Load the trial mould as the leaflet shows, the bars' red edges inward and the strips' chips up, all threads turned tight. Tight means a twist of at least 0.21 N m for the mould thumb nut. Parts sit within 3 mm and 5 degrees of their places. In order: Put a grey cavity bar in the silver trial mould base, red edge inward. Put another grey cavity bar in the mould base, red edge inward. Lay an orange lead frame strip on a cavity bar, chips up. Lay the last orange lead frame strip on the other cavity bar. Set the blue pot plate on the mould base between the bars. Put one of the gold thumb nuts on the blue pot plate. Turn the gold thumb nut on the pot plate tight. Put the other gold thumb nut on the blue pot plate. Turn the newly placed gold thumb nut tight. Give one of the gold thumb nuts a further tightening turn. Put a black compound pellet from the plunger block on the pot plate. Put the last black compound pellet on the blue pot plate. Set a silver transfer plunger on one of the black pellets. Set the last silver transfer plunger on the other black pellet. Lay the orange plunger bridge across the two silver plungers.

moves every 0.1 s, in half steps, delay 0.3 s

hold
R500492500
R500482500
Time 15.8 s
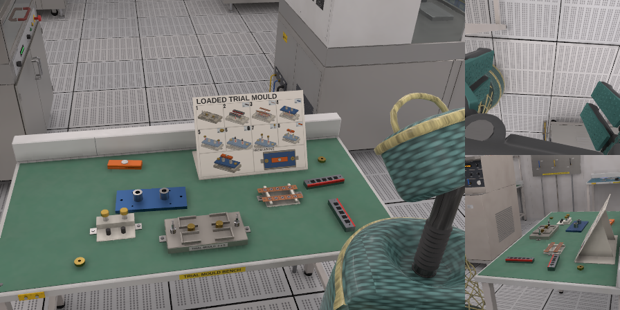C534 R724742563500600500600500497112e691602483

R499474498
R497472499
R497480499
hold
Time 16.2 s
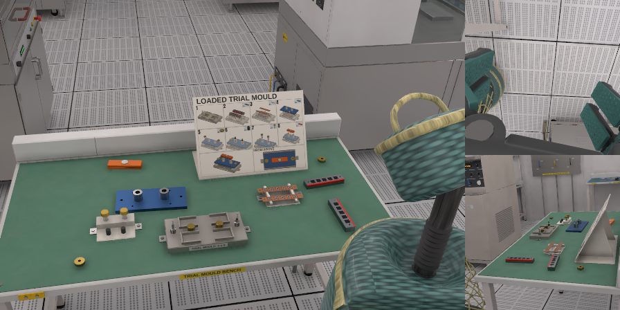C534 R724739563500600500600500497112e690601482

R500500500
hold
hold
B501500503
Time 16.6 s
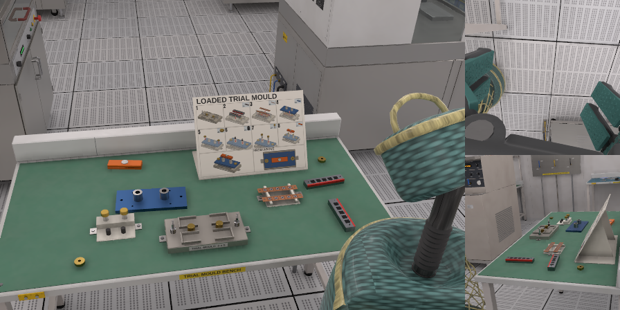C534 R724736563500600500600500497112e689600480

B502500511
B503500522
R495500503 B505500533
B508500543
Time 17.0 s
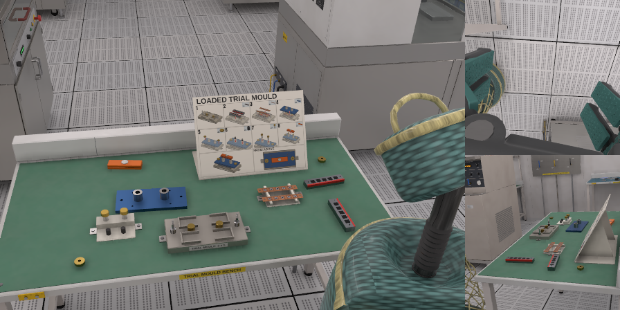C534 R723736564500600500600500497112e689600480

B509500552
R497500502 B510501560
B512501568
R496498501 B513501572
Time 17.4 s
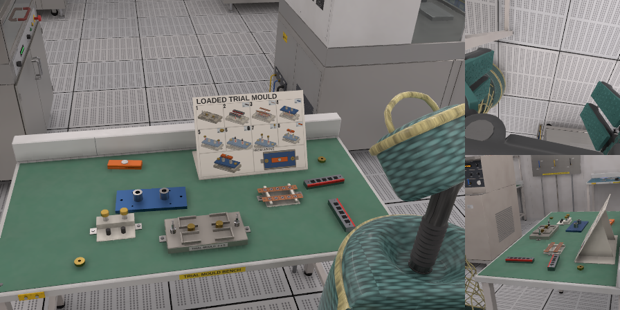C534 R705736581500600500600500508112e681600491

B513501577
B514501579
B514501580
B514501579
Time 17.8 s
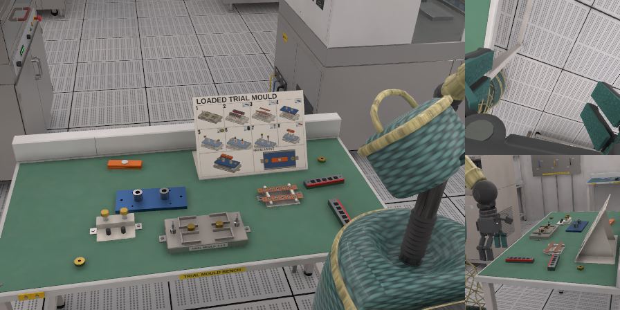C534 R665736606500600500596500528112e661600513

B514501578
R499498498 B513501574
B512501568
B511501561
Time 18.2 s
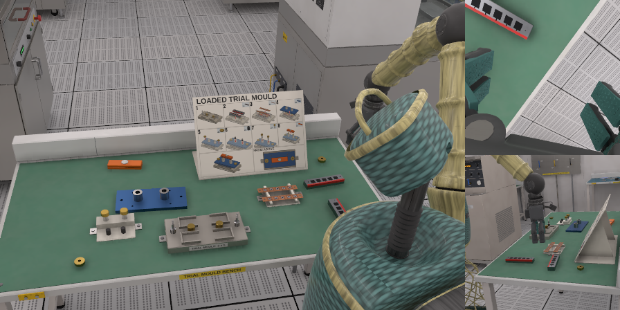C534 R620736623501600500588500548112e632600533

B509501553
B507501544
R503498498 B506500534
R504498499 B505500524
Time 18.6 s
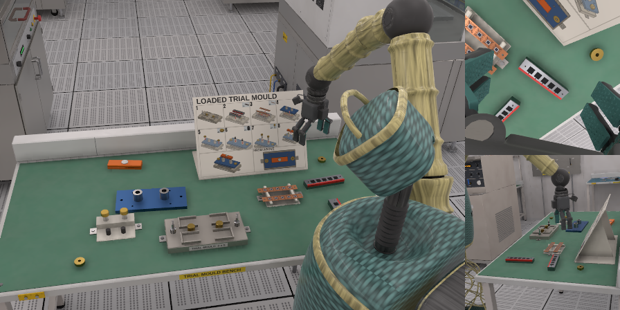C534 R568736630501600500575500566112e603600544

R504500499 B502500514
R504500499
hold
hold
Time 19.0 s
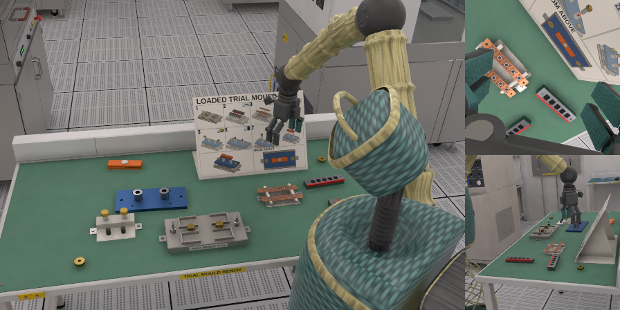C534 R547736629501600500569499573112e588600548

hold
hold
hold
hold
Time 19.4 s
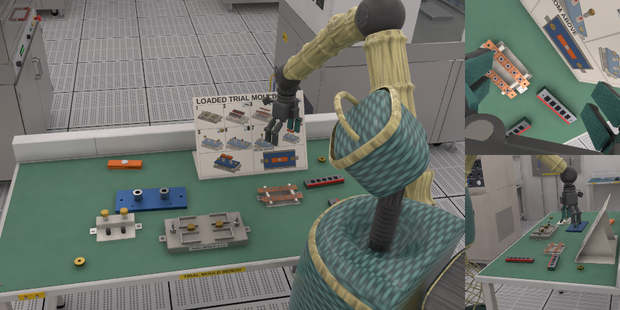C534 R547736629500600500568500573112e587600548

R509504489500492500460
R521510474500480500460
R540518456500462500460
R553524443500442500460
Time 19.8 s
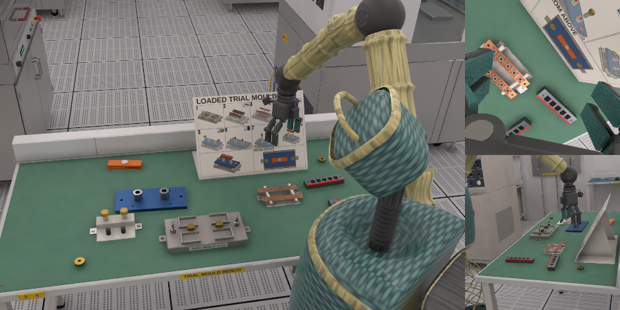C534 R547736629500600500568500573112e587600548

R560528435500428500470
R559528434500420500500
R557528435500414500500
R555526439499414498500
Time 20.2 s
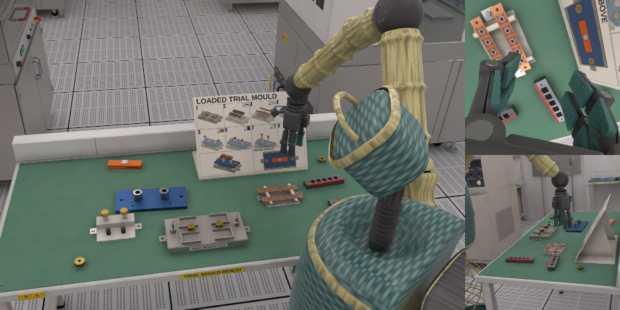C534 R557741619500600500539500592057e598598547

R552524441499414498500
R550524442500416500500
R551524444500416500500
R553524443499416498500e570512494
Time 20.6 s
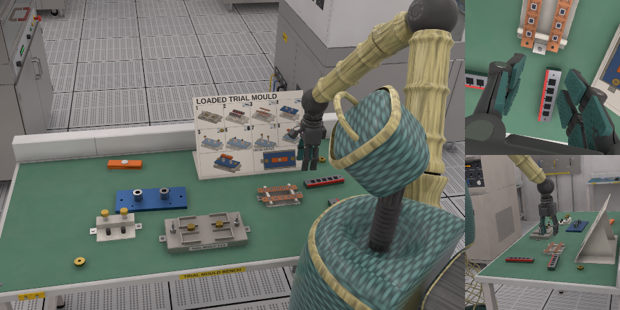C534 R569747605500600500477500597052e618598547

R550526442499414498500e520492479
R552528441500414500500e481476472
R552532438500416500500e474476476
R555538439499416498500e479486487
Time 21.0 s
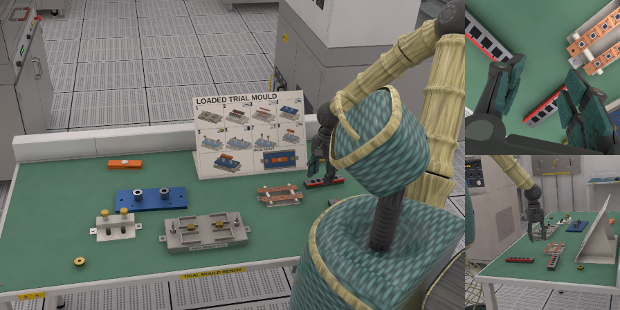C534 R580752593500600500424500565052e637601546

R554548444499422498500e472496502
R547554452499434498500e478506517
R528548467500454500500
R514536481500474500500
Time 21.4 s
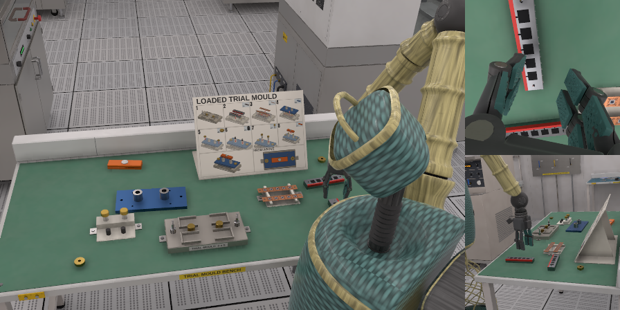C534 R591760580500600500400500507052e633597541

R506520494500488500500
hold
hold
hold
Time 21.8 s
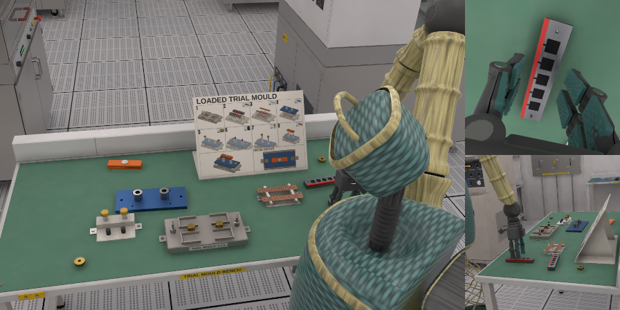C534 R597770574499600500403499477052e629599546

hold
hold
hold
hold
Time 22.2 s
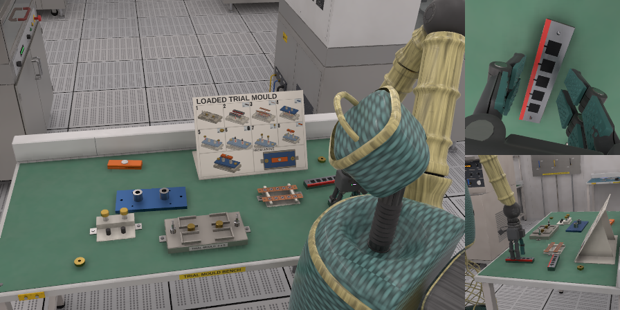C534 R597770574499600500403499476052e628600547

hold
R494504506
R492510510499498498500
R494514506
R497514502
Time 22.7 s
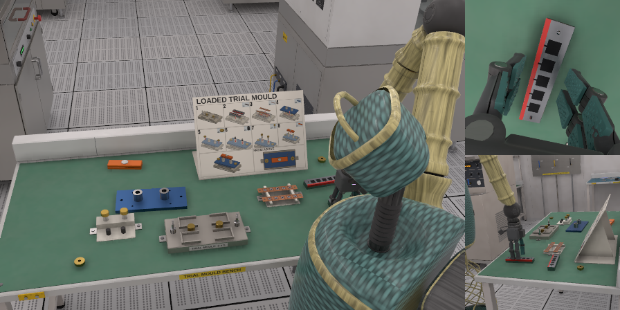C534 R597770574499600500403499476052e628600547

R499512498
R499508498
R499506498
R500502500
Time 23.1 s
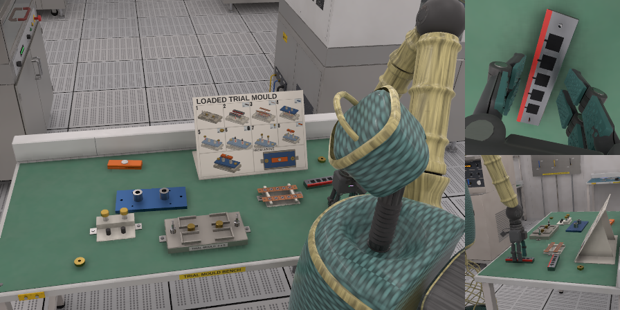C534 R596773575500600499403500476052e626602550

hold
hold
hold
hold
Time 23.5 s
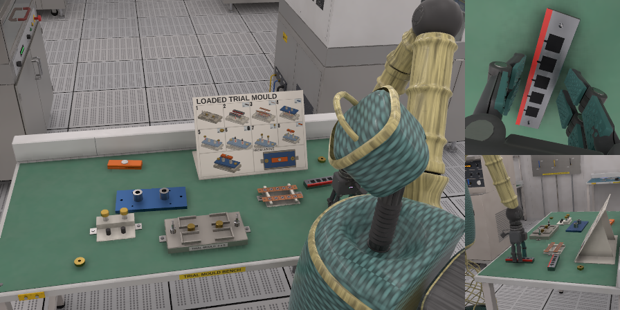C534 R596774575500600499403500476052e624602551

R499500498500500500460
R499498498500500500460
R500498500500500500460
R500500500500500500465
hold
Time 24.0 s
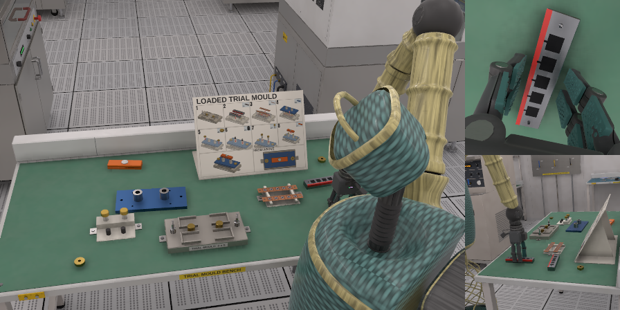C534 R596774575500600499403500476044e624602551

hold
R500492500
R499480498
R493456497500506500500
R484430494500514500500
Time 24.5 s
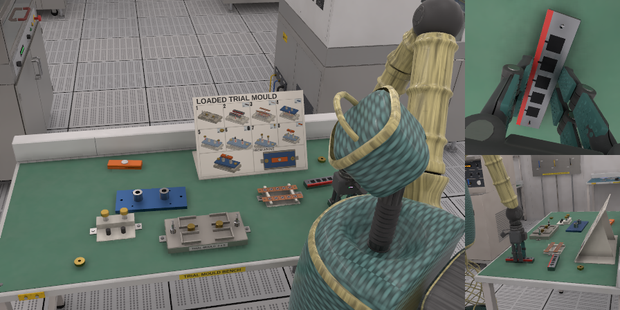C534 R596774575500600499403500476034e624602551

R461414492503522501500
R434418489503530501500e478456438
R411438485500534500500e439464456
R398460484500536500500e418476475
